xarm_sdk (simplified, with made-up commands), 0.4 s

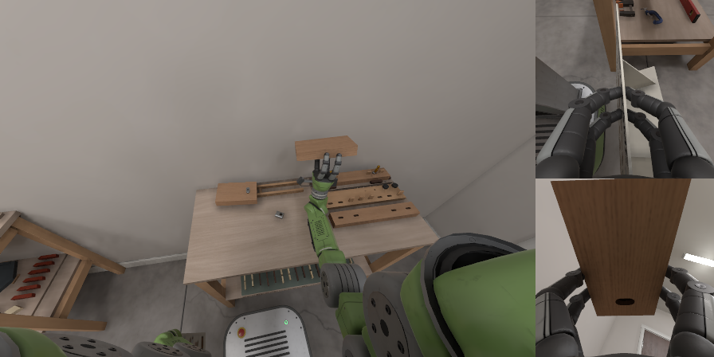R 529 -293 1170, 32 -9 94, -91 24 33, 97, tips 18 -57 147, 18 56 146, -18 56 147, -18 -57 146. L -34 345 522, -70 3 -71, 6 100 -2, 0, tips 19 3 145, 18 -9 145, -18 -9 145, -18 4 145. Base. Camera 109 -14 1556, 65 -11 -75, -17 -98 0
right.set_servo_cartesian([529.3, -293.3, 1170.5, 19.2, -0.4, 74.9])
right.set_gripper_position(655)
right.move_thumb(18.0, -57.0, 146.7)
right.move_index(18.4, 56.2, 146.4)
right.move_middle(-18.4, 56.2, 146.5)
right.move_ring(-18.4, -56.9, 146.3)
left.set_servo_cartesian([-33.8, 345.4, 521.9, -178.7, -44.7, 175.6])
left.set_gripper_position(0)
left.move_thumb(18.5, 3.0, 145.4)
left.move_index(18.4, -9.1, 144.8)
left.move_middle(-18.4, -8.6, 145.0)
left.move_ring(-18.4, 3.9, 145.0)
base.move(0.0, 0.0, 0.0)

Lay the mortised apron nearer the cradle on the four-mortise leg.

right.set_servo_cartesian([539.3, -305.5, 1182.7, 9.2, 24.3, 39.2])
right.set_gripper_position(555)
right.move_thumb(18.1, -23.9, 144.6)
right.move_index(18.4, 6.5, 139.2)
right.move_middle(-18.4, 6.5, 139.3)
right.move_ring(-18.4, -5.5, 138.1)
left.set_servo_cartesian([-33.6, 345.7, 522.2, -178.8, -44.7, 175.6])
left.move_thumb(18.1, -22.9, 128.4)
left.move_index(17.4, 26.9, 118.8)
left.move_middle(-18.4, 28.6, 118.9)
left.move_ring(-19.4, -28.1, 123.0)
base.move(0.0, 0.2, 0.0)
